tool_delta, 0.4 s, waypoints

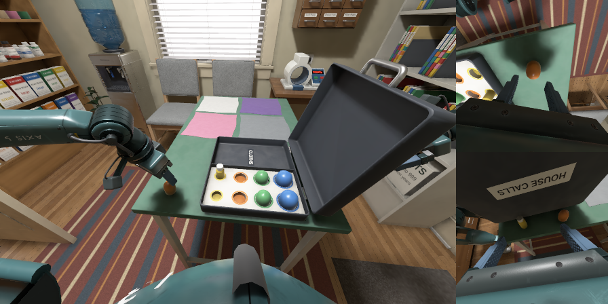R 400 283 328, -77 63 8, 11 0 99, 110. L -186 350 300, 13 97 23, -86 0 51, 54. Base. Head 6 40. Camera 421, 0 65 76, 100 0 0

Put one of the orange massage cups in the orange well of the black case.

L510500542 B500500500
